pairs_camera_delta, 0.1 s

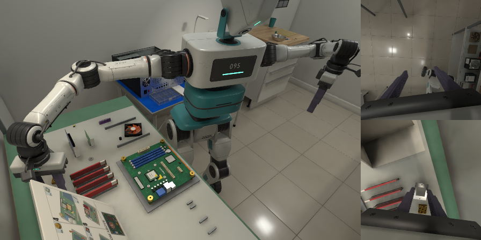R -416 241 702, -7 78 62, -98 6 -19, 43. L 603 -67 957, -7 78 63, -67 43 -61, 90. Base. Camera 703, 7 -78 -63

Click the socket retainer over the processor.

R: position x=+31 y=-32 z=-3 rotation rx=+0.4 ry=-2.0 rz=-2.2 grip=-10 | L: position x=+0 y=+0 z=+0
